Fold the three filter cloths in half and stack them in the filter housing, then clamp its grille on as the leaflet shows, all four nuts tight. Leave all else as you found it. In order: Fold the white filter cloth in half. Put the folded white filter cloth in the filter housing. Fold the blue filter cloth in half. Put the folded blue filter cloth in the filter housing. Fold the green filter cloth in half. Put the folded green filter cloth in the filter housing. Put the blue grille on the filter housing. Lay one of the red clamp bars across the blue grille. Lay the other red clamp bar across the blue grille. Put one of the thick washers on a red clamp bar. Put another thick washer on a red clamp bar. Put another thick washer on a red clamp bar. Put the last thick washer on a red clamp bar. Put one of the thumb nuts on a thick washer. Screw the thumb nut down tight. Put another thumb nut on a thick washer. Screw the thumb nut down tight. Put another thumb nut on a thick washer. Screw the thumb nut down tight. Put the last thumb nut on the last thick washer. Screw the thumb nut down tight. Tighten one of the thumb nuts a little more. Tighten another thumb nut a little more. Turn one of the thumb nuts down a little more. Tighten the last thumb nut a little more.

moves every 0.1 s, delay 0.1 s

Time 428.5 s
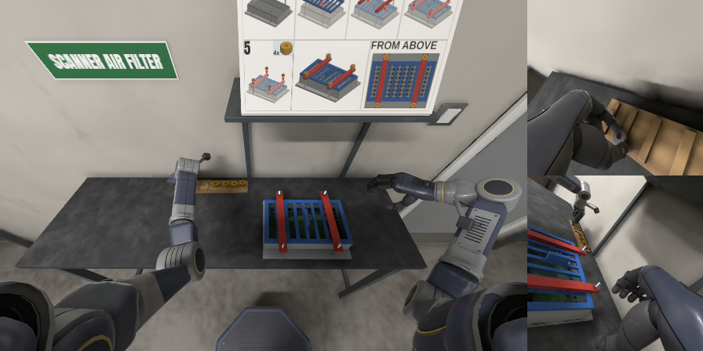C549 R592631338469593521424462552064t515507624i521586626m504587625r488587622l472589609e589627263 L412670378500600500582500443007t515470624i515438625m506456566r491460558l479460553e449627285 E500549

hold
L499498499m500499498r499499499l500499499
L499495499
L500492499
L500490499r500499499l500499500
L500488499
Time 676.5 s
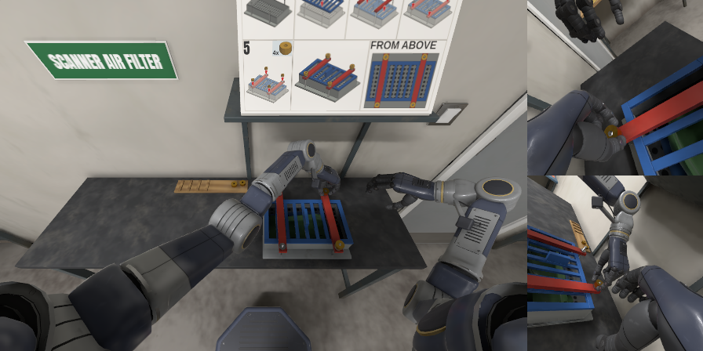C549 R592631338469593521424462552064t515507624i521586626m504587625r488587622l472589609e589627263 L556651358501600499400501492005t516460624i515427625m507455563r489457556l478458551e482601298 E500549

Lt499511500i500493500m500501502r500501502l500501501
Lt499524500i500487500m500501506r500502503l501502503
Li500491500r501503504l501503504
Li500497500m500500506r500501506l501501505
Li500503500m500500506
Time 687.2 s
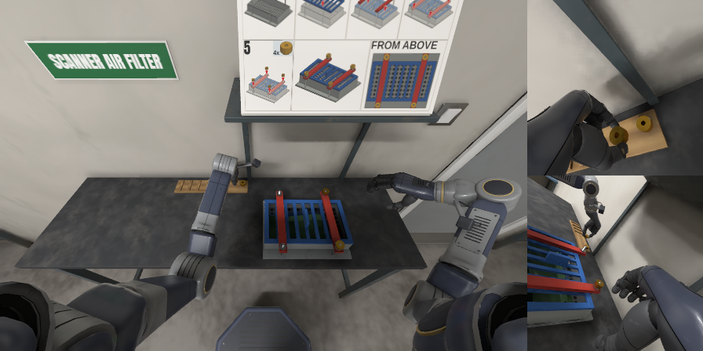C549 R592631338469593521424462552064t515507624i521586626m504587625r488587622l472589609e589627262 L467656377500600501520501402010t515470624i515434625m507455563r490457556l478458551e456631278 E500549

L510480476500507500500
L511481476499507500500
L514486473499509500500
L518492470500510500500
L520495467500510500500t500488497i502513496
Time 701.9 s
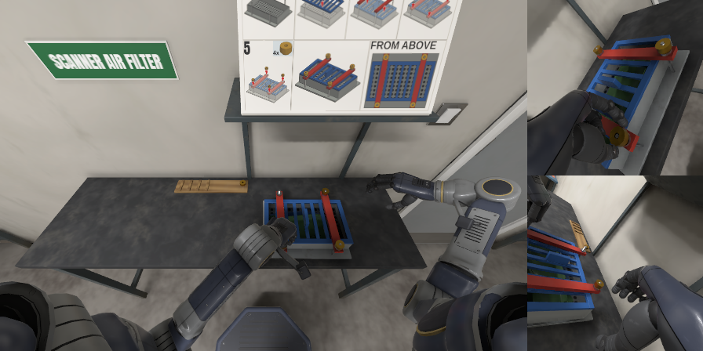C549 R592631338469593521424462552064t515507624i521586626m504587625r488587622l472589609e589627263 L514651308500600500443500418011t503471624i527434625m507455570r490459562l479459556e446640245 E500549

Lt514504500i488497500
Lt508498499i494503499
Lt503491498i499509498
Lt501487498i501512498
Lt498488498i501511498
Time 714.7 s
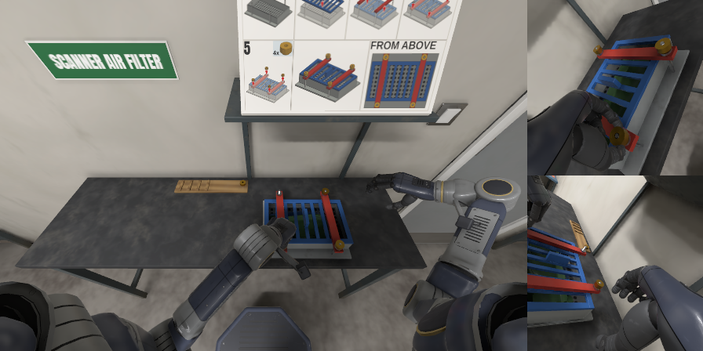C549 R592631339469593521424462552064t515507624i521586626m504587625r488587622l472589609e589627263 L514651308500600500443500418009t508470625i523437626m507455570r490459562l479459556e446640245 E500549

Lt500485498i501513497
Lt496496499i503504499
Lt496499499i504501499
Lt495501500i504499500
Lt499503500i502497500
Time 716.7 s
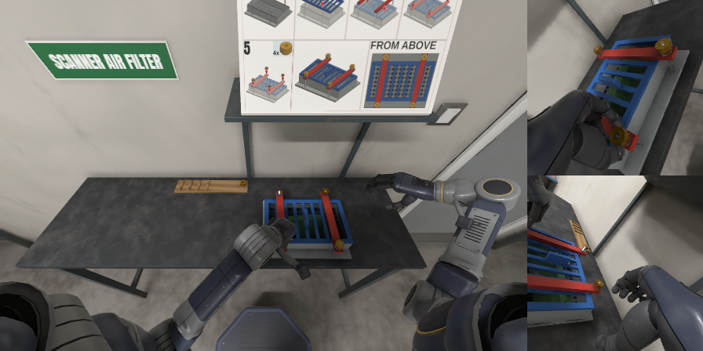C549 R592631339469593521424462552064t515507624i521586626m504587625r488587622l472589609e589627263 L514651308500600500443500418008t506469625i524437626m507455570r490459562l479459556e446640245 E500549

L499500499t501485498i500513497
Lt497497500i503502500
Lt495501500i504499500
Li503497500
Lt502505499i498495499
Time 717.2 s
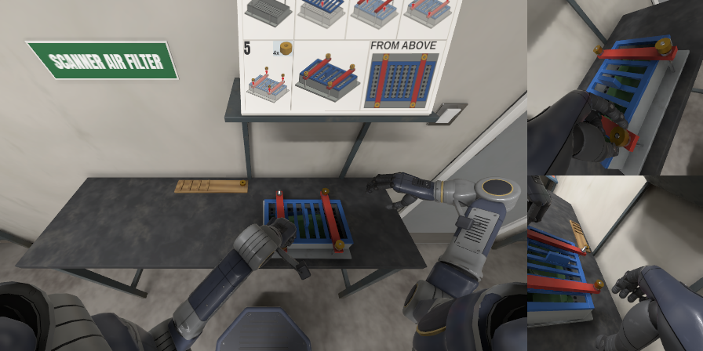C549 R592631339469593521424462552064t515507624i521586626m504587625r488587622l472589609e589627263 L514651308500600500443500418003t499466625i530440626m507455570r490459562l479459556e446640245 E500549

Lt510508500i491492500
Lt516508500i486492500
Lt515506500i487495500
Lt509499499i493502499
Lt503492499i498509499
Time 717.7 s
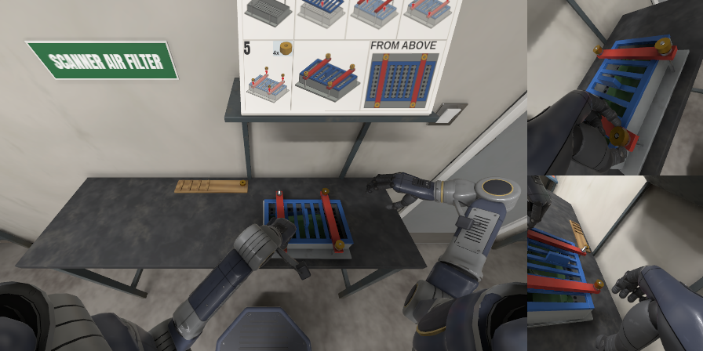C549 R592631338469593521424462552064t515507624i521586626m504587625r488587622l472589609e589627263 L514651308500600500443500418017t515475625i516430625m507455570r490459562l479459556e446640245 E500549

Lt501487498i501513498
Lt498488498i501511498
hold
Lt497489497i503511497
Lt496488497i504511497
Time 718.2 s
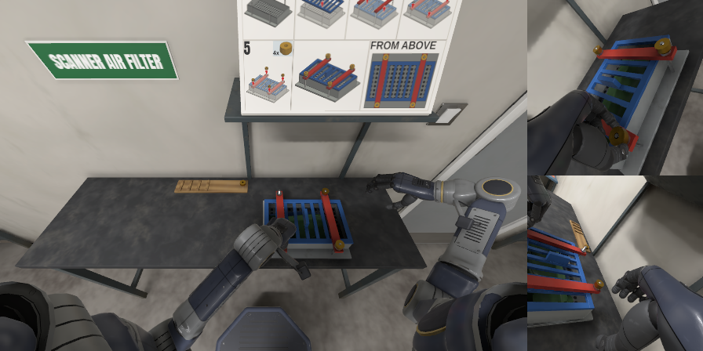C549 R592631339469593521424462552064t515507624i521586626m504587625r488587622l472589609e589627263 L514651308500600500443500418011t515472625i516435626m507455570r490459562l479459556e446640245 E500549

Lt495487497i505512497
Lt495486498i505512497
Lt496485498i504513497
Lt498485498i502513497
Lt500485498i500513497
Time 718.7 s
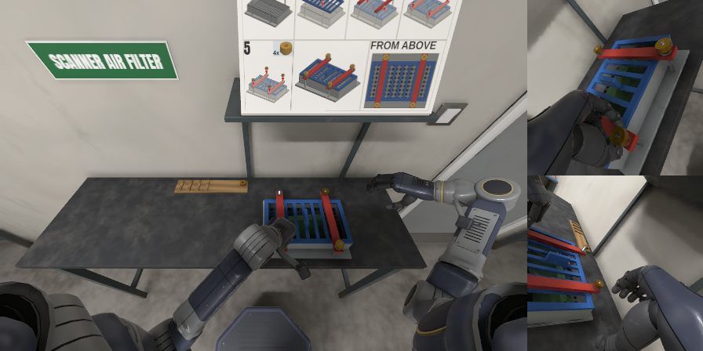C549 R592631339469593521424462552064t515507624i521586626m504587625r488587622l472589609e589627263 L514651308500600500443500418006t504468625i526438626m507455570r490459562l479459556e446640245 E500549

Lt497496500i503503500
Lt496499500i504500500
Lt496501499i504499499
Lt500503499i501497499
Lt506507500i494493500
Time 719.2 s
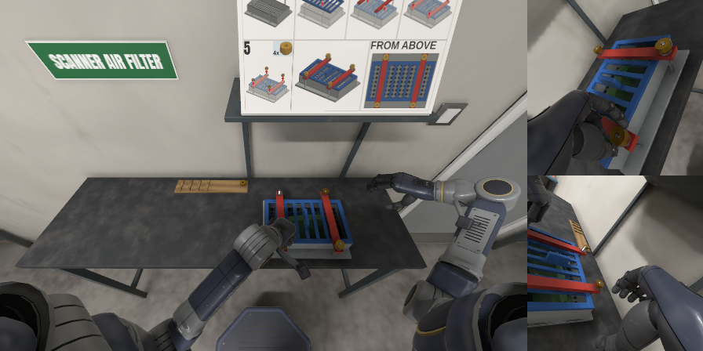C549 R592631338469593521424462552064t515507624i521586626m504587625r488587622l472589609e589627263 L514651308500600500443500418004t498466624i531439625m507455570r490459562l479459556e446640245 E500549

Lt513509500i487492500
Lt516507500i485494500
Lt511502500i490499500
Lt506495499i497506499
Lt502489498i501511498
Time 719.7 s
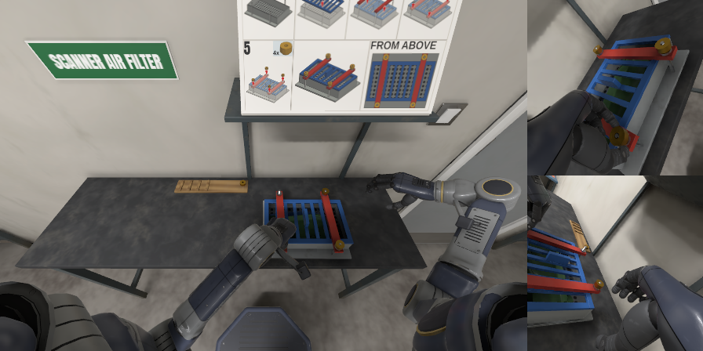C549 R592631338469593521424462552064t515507624i521586626m504587625r488587622l472589609e589627263 L514651308500600500443500418014t516473624i515433625m507455570r490459562l479459556e446640245 E500549

Lt501487498i502512498
Lt498489498i501511498
Lt497489498i502511498
Lt496489497i503511497
Lt496488497i505511497
Lt496487497i505512496
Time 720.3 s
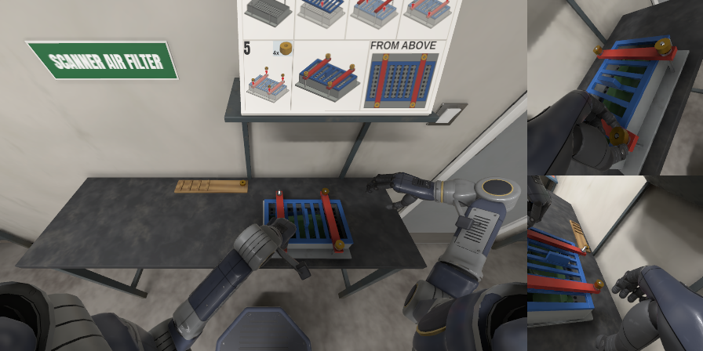C549 R592631339469593521424462552064t515507624i521586626m504587625r488587622l472589609e589627263 L514651308500600500443500418011t514471625i517435626m507455570r490459562l479459556e446640245 E500549

Lt496485498i504512497
Lt497485498i503513497
Lt499485498i502513497
Lt501486498i500513497
Lt496498500i503501500
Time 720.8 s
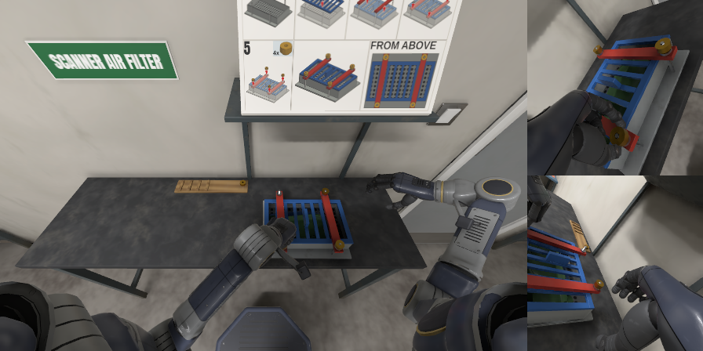C549 R592631339469593521424462552064t515507624i521586626m504587625r488587622l472589609e589627263 L514651308500600500443500418004t503466624i528440626m507455570r490459562l479459556e446640245 E500549

Lt495501500i504498500
Lt497502500i502497500
L499500499t503506500i497494500
Lt511508500i490492500
Lt516508500i485493500
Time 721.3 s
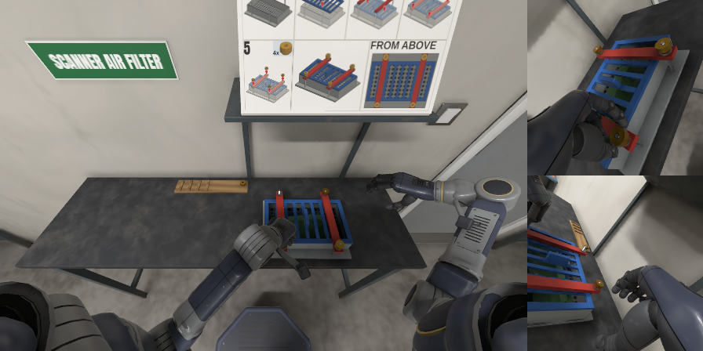C549 R592631338469593521424462552064t515507624i521586626m504587625r488587622l472589609e589627263 L514651308500600500443500418007t499468625i530437626m507455570r490459562l479459556e446640245 E500549

Lt514504499i488497499
Lt508497499i494503499
Lt503491498i499509498
Lt501487498i501513498
Lt498489498
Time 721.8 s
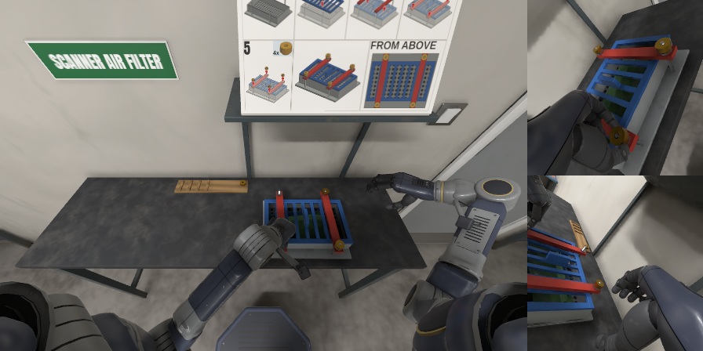C549 R592631338469593521424462552064t515507624i521586626m504587625r488587622l472589609e589627263 L514651308500600500443500418013t516473624i515434625m507455570r490459562l479459556e446640245 E500549

Li502511498
Lt497489497i503511497
Lt496488497i504511497
Lt495487497i505512497
Lt495486498i505512497
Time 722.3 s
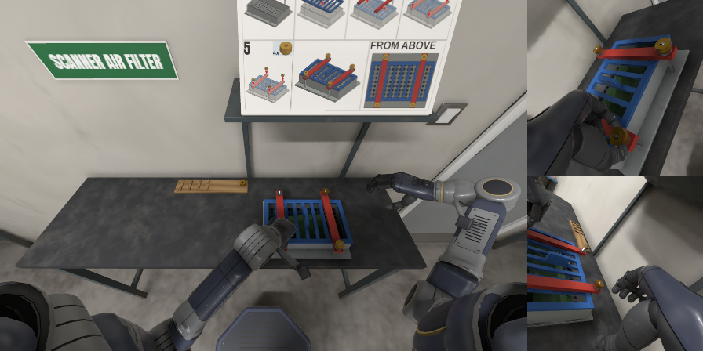C549 R592631339469593521424462552064t515507624i521586626m504587625r488587622l472589609e589627263 L514651308500600500443500418011t512472624i518435625m507455570r490459562l479459556e446640245 E500549

Lt496485498i504513497
Lt498485498i502513497
Lt501485498i501513497
Lt497497500i504503500
Lt495500500i504500500
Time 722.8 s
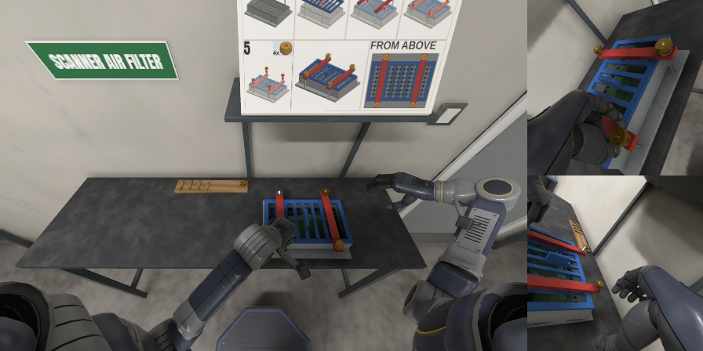C549 R592631339469593521424462552064t515507624i521586626m504587625r488587622l472589609e589627263 L514651308500600500443500418003t501466625i529440626m507455570r490459562l479459556e446640245 E500549

Lt496501500i503498500
Lt500504500i499495500
Lt508507500i493492500
Lt515508500i487492500
Lt516506500i486495500
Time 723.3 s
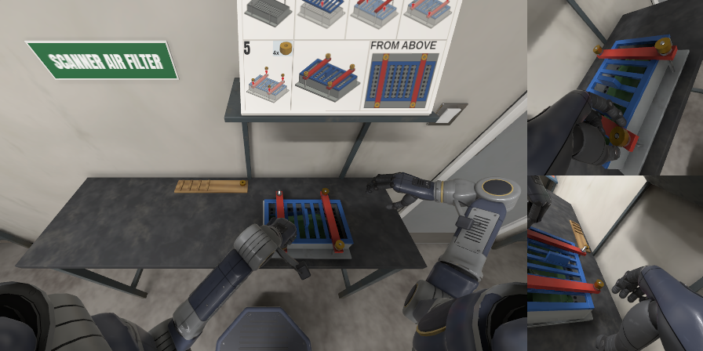C549 R592631338469593521424462552064t515507624i521586626m504587625r488587622l472589609e589627263 L514651308500600500443500418011t503471625i526434626m507455570r490459562l479459556e446640245 E500549

Lt510501499i491501499
Lt504494498i497508498
Lt501488498i501512498
Lt499488498i502512498
Lt498489498
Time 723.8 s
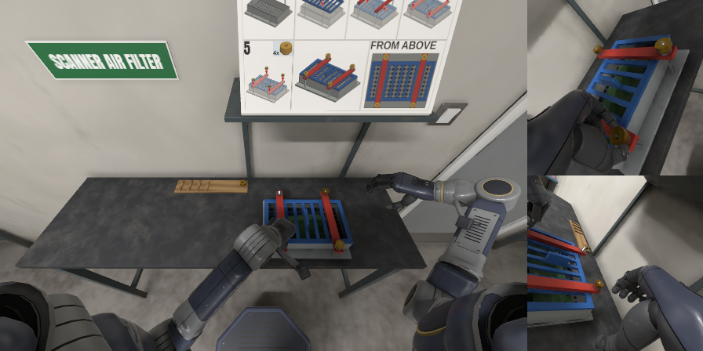C549 R592631338469593521424462552064t515507624i521586626m504587625r488587622l472589609e589627263 L514651308500600500443500418012t516472624i515435625m507455570r490459562l479459556e446640245 E500549

Lt497489497i502511497
Lt496488497i503511497
Lt496487497i505511497
Lt496486498i505512497
Lt496485498i504513497
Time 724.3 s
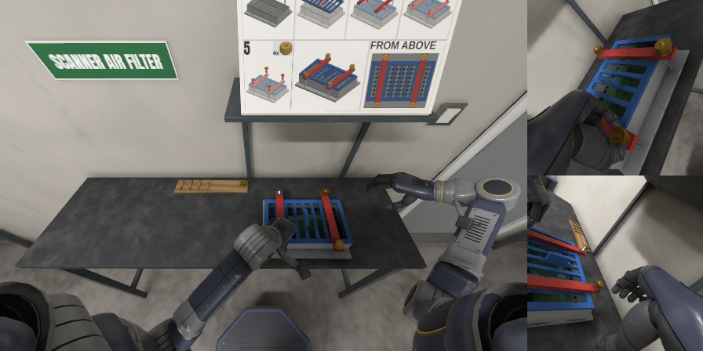C549 R592631339469593521424462552064t515507624i521586626m504587625r488587622l472589609e589627263 L514651308500600500443500418010t509471625i521436626m507455570r490459562l479459556e446640245 E500549

Lt498485498i503513497
Lt499485498i501513497
Lt496496500i503504500
Lt496499500i503501500
Lt496501499i504499499
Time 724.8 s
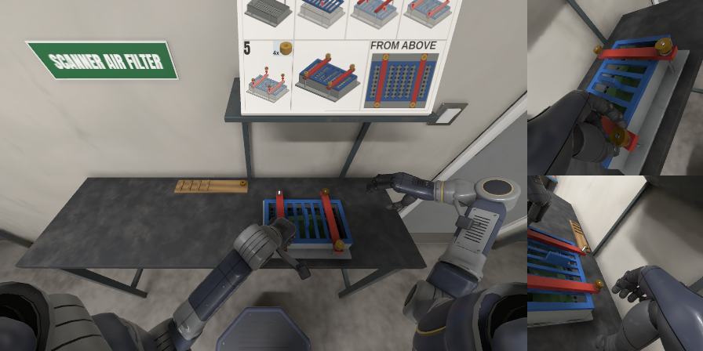C549 R592631339469593521424462552064t515507624i521586626m504587625r488587622l472589609e589627263 L514651308500600500443500418003t500466625i529440626m507455570r490459562l479459556e446640245 E500549

Lt499503499i502497499
L499500499t505507500i496493500
Lt512509500i489492500
Lt516507500i485494500
Lt513502500i489498500
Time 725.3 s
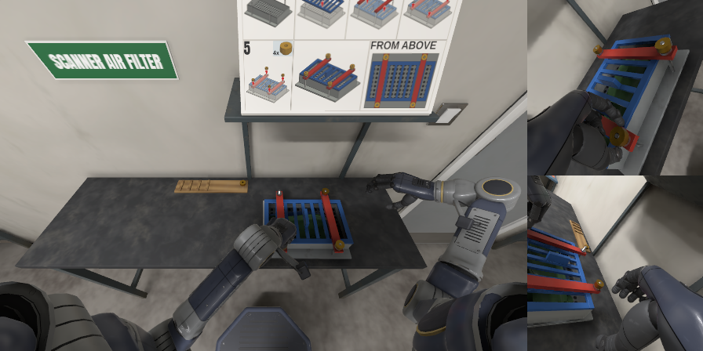C549 R592631338469593521424462552064t515507624i521586626m504587625r488587622l472589609e589627263 L514651308500600500443500418016t510474624i520431625m507455570r490459562l479459556e446640245 E500549

Lt507496499i495504499
Lt502490498i499510498
Lt500487498i501513498
Lt498489498
Lt497489498i502511498
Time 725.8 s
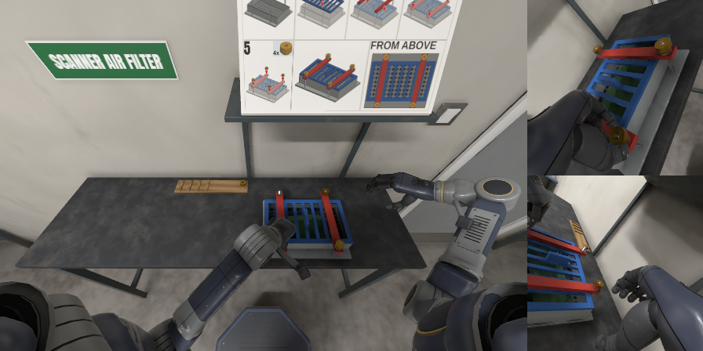C549 R592631338469593521424462552064t515507624i521586626m504587625r488587622l472589609e589627263 L514651308500600500443500418011t516472624i515435625m507455570r490459562l479459556e446640245 E500549

Lt497489497i504511497
Lt496488497i505511497
Lt495487498i505512497
Lt495485498i504512497
Lt497485498i504513497
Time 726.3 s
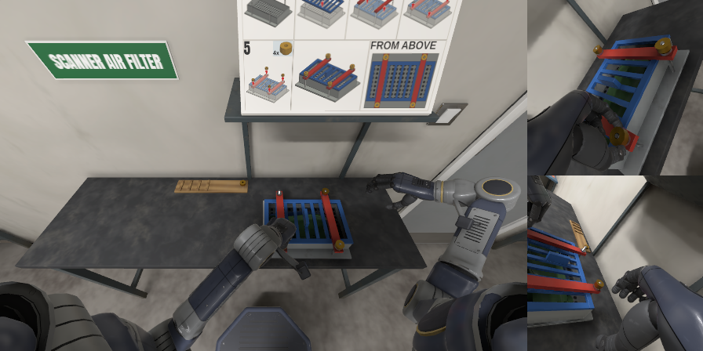C549 R592631339469593521424462552064t515507624i521586626m504587625r488587622l472589609e589627263 L514651308500600500443500418010t509471625i521436626m507455570r490459562l479459556e446640245 E500549

Lt499485498i502513497
Lt501485498i500513497
Lt496497500i502502500
Lt495500500i504499500
Lt497502499i503497499
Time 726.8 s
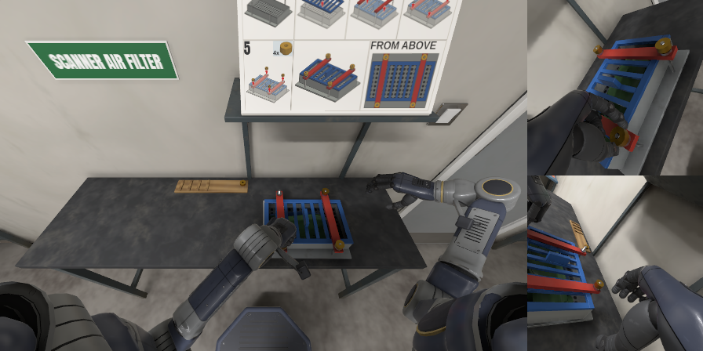C549 R592631339469593521424462552064t515507624i521586626m504587625r488587622l472589609e589627263 L514651308500600500443500418003t499466625i530440626m507455570r490459562l479459556e446640245 E500549

Lt502505499i498495499
Lt509508500i491492500
Lt515509500i486492500
Lt515506500i487495500
Lt510499499i493502499
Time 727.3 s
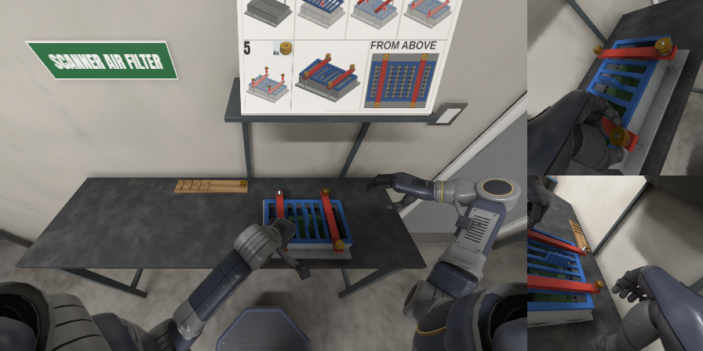C549 R592631338469593521424462552064t515507624i521586626m504587625r488587622l472589609e589627263 L514651308500600500443500418016t510474624i520431625m507455570r490459562l479459556e446640245 E500549

Lt504492499i498509499
Lt501487498i501513498
Lt498488498i501511498
Li502511498
Lt497489497i503511497
Lt496488497i504511497
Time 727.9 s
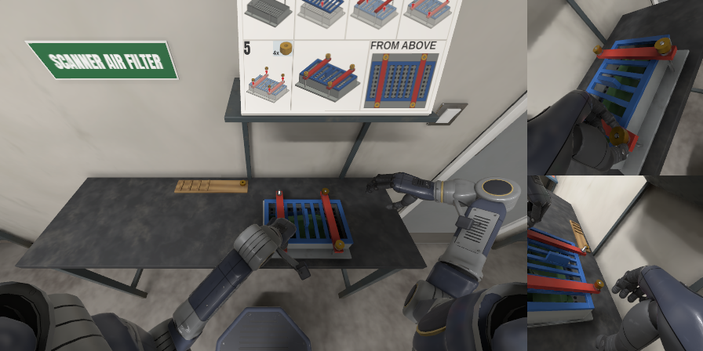C549 R592631339469593521424462552064t515507624i521586626m504587625r488587622l472589609e589627263 L514651308500600500443500418011t515472624i516435625m507455570r490459562l479459556e446640245 E500549

Lt495487497i505512497
Lt495486498i505512497
Lt496485498i504513497
Lt498485498i502513497
Lt500485498i500513497
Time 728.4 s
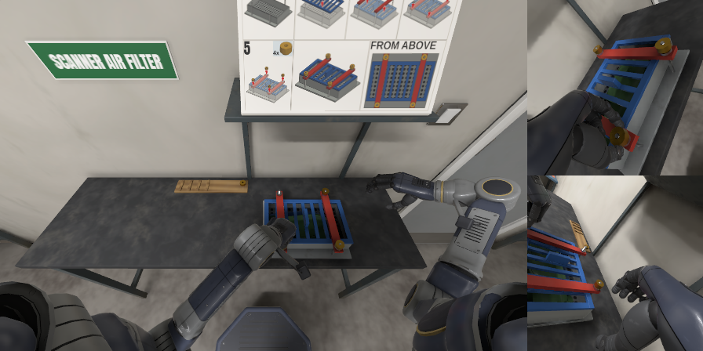C549 R592631339469593521424462552064t515507624i521586626m504587625r488587622l472589609e589627263 L514651308500600500443500418007t505468625i525438626m507455570r490459562l479459556e446640245 E500549

Lt497496500i503503500
Lt496500500i504500500
Lt496501500i504498500
Lt500503500i501496500
Lt506507500i494493500
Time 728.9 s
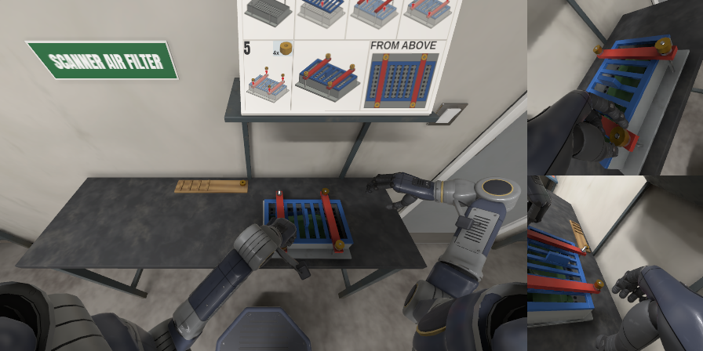C549 R592631338469593521424462552064t515507624i521586626m504587625r488587622l472589609e589627263 L514651308500600500443500418005t498467625i531439626m507455570r490459562l479459556e446640245 E500549

Lt513508500i487492500
Lt516507499i485494499
Lt512502499i490500499
Lt506495499i496506499
Lt502489498i501511498
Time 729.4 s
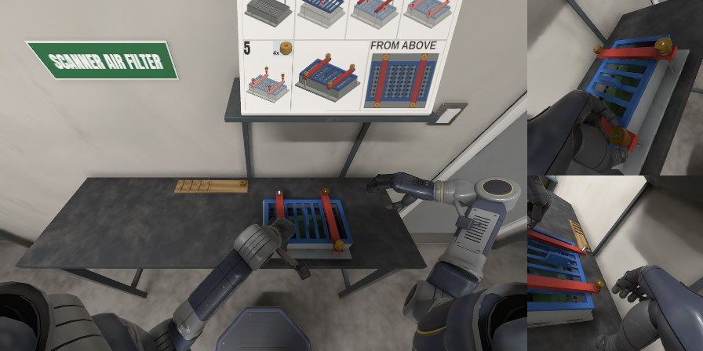C549 R592631338469593521424462552064t515507624i521586626m504587625r488587622l472589609e589627263 L514651308500600500443500418016t515474624i516431625m507455570r490459562l479459556e446640245 E500549

Lt501487498i502512498
Lt498489498
Lt497489498i502511498
Lt496489497i503511497
Lt495488497i504511497
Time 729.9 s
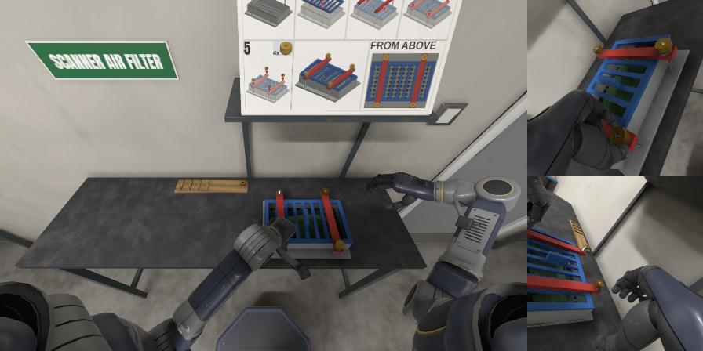C549 R592631339469593521424462552064t515507624i521586626m504587625r488587622l472589609e589627263 L514651308500600500443500418011t514472625i516435626m507455570r490459562l479459556e446640245 E500549

Lt495486498i505512497
Lt496485498i505513497
Lt497485498i503513497
Lt500485498i501513497
Li499513497
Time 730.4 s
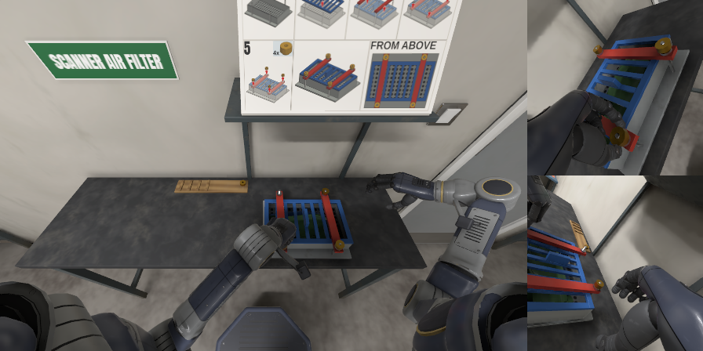C549 R592631339469593521424462552064t515507624i521586626m504587625r488587622l472589609e589627263 L514651308500600500443500418005t504467625i526439626m507455570r490459562l479459556e446640245 E500549

Lt496498500i503501500
Lt495501499i504499499
Lt497502499i503497499
Lt503506500i497494500
Lt511508500i490492500
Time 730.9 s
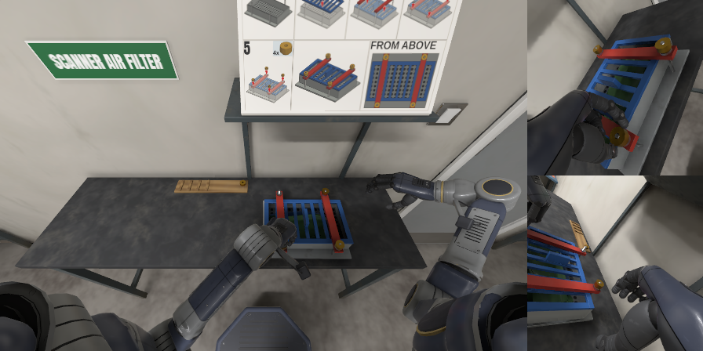C549 R592631338469593521424462552064t515507624i521586626m504587625r488587622l472589609e589627263 L514651308500600500443500418005t498467624i531438625m507455570r490459562l479459556e446640245 E500549

Lt516508500i485493500
Lt514504500i488497500
Lt508498499i494503499
L499500499t503491499i499510499
Lt501487498i501513498
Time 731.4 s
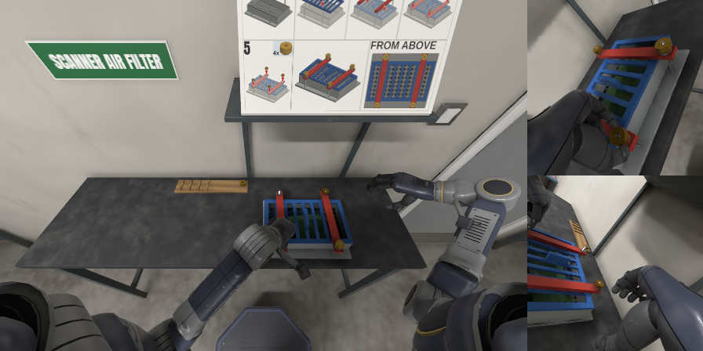C549 R592631338469593521424462552064t515507624i521586626m504587625r488587622l472589609e589627263 L514651308500600500443500418013t516473624i515434625m507455570r490459562l479459556e446640245 E500549

Lt498488498
Li502511497
Lt497489497i503511497
Lt496488497i504511497
Lt495487497i505512497
Lt495486498i505512497
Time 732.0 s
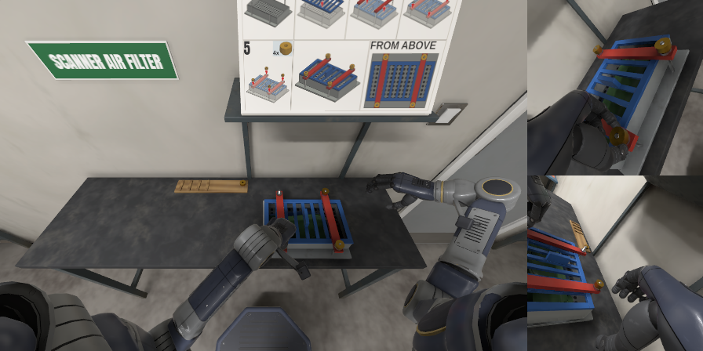C549 R592631339469593521424462552064t515507624i521586626m504587625r488587622l472589609e589627263 L514651308500600500443500418011t513471624i517435625m507455570r490459562l479459556e446640245 E500549

Lt496485498i504513497
Lt498485498i502514497
Lt501485498i501513497
Lt497497500i504503500
Lt495500500i504500500
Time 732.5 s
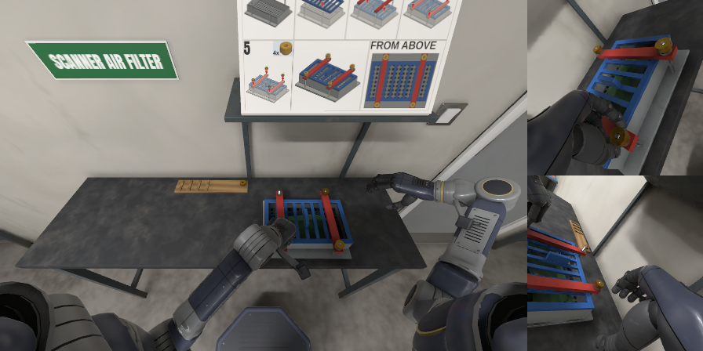C549 R592631339469593521424462552064t515507624i521586626m504587625r488587622l472589609e589627263 L514651308500600500443500418004t502466625i527440626m507455570r490459562l479459556e446640245 E500549

Lt496501500i504498500
Lt500504499i499495499
Lt508507499i493492499
Lt514508500i486492500
Lt516507500i486495500
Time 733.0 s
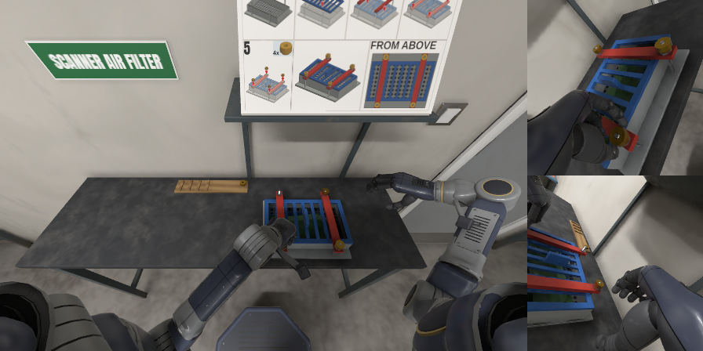C549 R592631338469593521424462552064t515507624i521586626m504587625r488587622l472589609e589627263 L514651308500600500443500418011t503471624i526434625m507455570r490459562l479459556e446640245 E500549

Lt510501500i491501500
Lt505493499i497507499
Lt502488498i501512498
Lt499488498i502512498
Lt498489498
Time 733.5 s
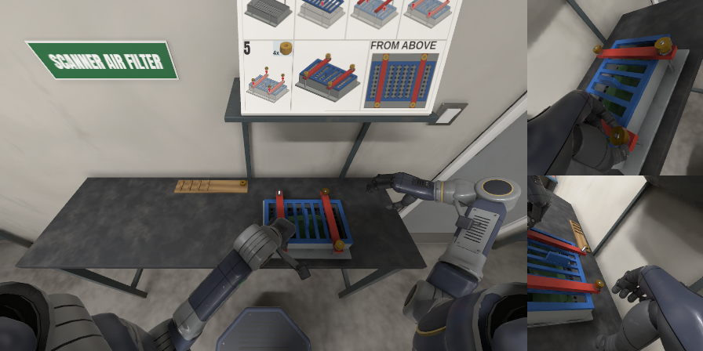C549 R592631338469593521424462552064t515507624i521586626m504587625r488587622l472589609e589627263 L514651308500600500443500418011t516472624i515435625m507455570r490459562l479459556e446640245 E500549

Lt497489497
Lt497489497i503511497
Lt496488497i504511497
Lt496487497i505512496
Lt496486498i504512497
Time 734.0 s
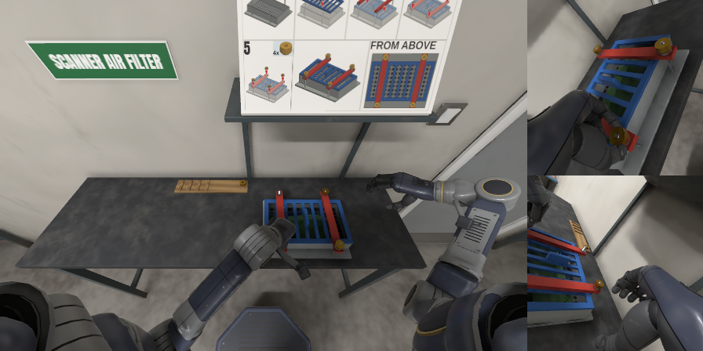C549 R592631339469593521424462552064t515507624i521586626m504587625r488587622l472589609e589627263 L514651308500600500443500418011t511471624i519436626m507455570r490459562l479459556e446640245 E500549

Li503512497
Lt499486498i501512497
Lt497497500i503502500
Lt497500500i503500500
Lt497502500i504498500
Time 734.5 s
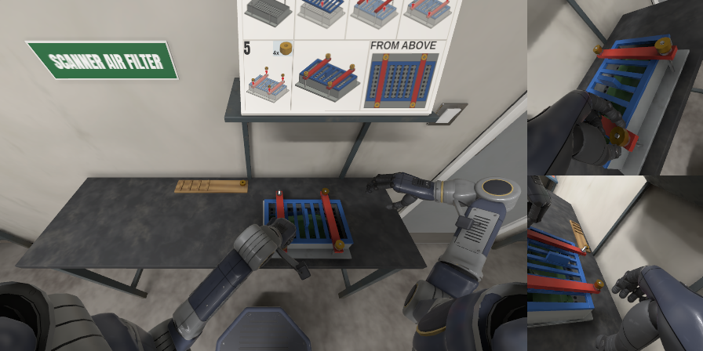C549 R592631339469593521424462552064t515507624i521586626m504587625r488587622l472589609e589627263 L514651308500600500443500418006t503468625i526438626m507455570r490459562l479459556e446640245 E500549

Lt499503499i501497499
Lt504505500i496495500
Lt510506500i490494500
Lt513505500i487496500
Lt510501500i491499500
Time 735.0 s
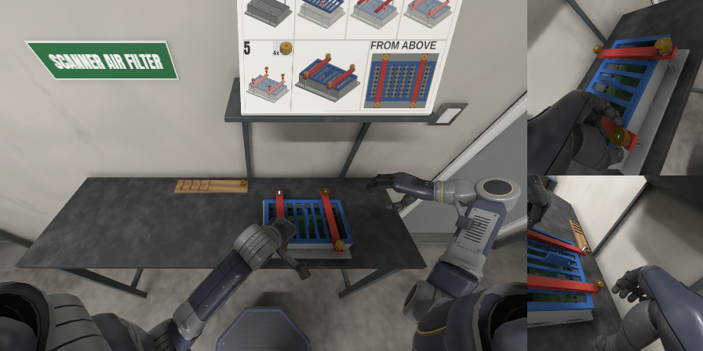C549 R592631338469593521424462552064t515507624i521586626m504587625r488587622l472589609e589627263 L514651308500600500443500418016t511475625i519431626m507455570r490459562l479459556e446640245 E500549

Lt505495499i496505499
Lt502489498i500511498
Lt501487498i501513498
Lt499489498i502511498
Lt498490498
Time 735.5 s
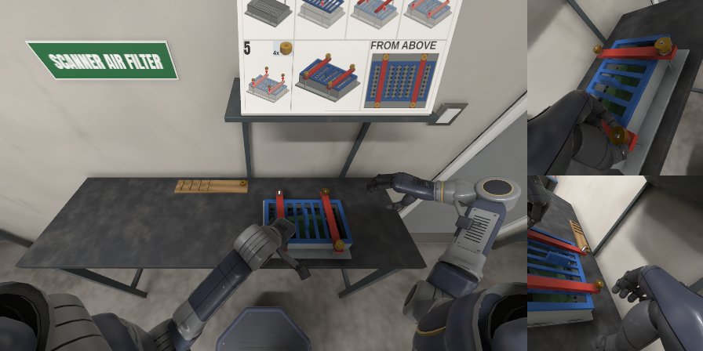C549 R592631338469593521424462552064t515507624i521586626m504587625r488587622l472589609e589627263 L514651308500600500443500418011t516471625i515435625m507455570r490459562l479459556e446640245 E500549

hold
Lt498489497
Li502510497
Lt498489497i503510497
hold
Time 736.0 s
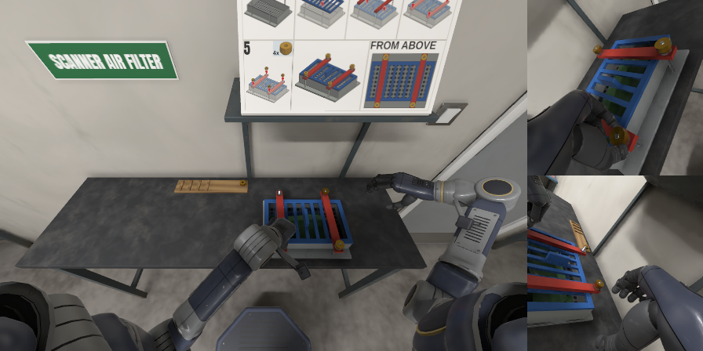C549 R592631339469593521424462552064t515507624i521586626m504587625r488587622l472589609e589627263 L514651308500600500443500418011t513471625i517435625m507455570r490459562l479459556e446640245 E500549

hold
Lt499489497i501510497
Lt499500500i500499500
Lt499504500i501496500
Li501495500
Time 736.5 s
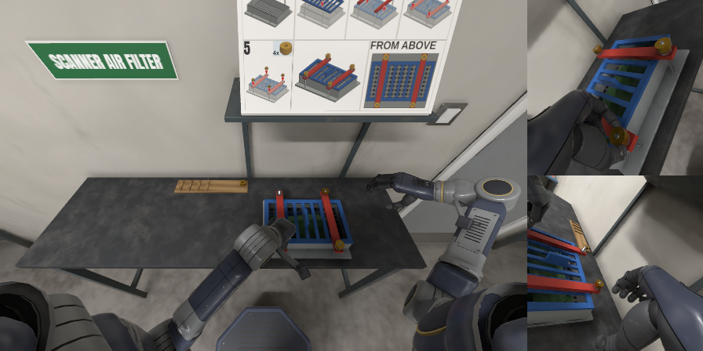C549 R592631339469593521424462552064t515507624i521586626m504587625r488587622l472589609e589627263 L514651308500600500443500418013t512473625i518434625m507455570r490459562l479459556e446640245 E500549

Lt501503500i500497500
Lt503502500i497498500
Lt505501500i496499500
hold
Lt503496499i499504499
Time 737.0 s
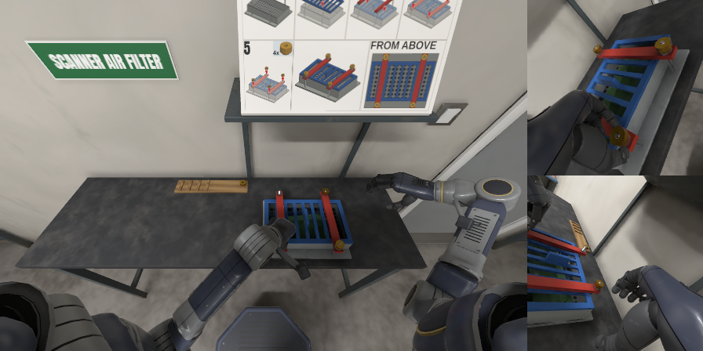C549 R592631338469593521424462552064t515507624i521586626m504587625r488587622l472589609e589627263 L514651308500600500443500418018t516476625i515430625m507455570r490459562l479459556e446640245 E500549

Lt501491499i500509499
Lt500487498i501513498
Lt498488498i502512498
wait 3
Lt498489497
hold
